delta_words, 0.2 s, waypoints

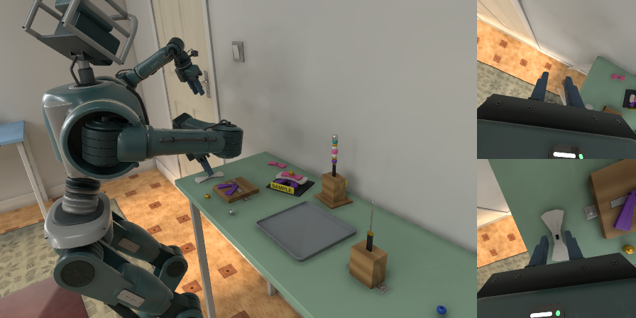R -158 523 1130, 29 95 13, 40 0 -91, 33. L -196 283 1418, 29 92 28, 71 0 -71, 32. Base. Camera 1337, -3 39 92, 100 8 0

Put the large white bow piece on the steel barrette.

R left 1 down 13 near 1 close 3 L near 1 tipaway 0 B500499500
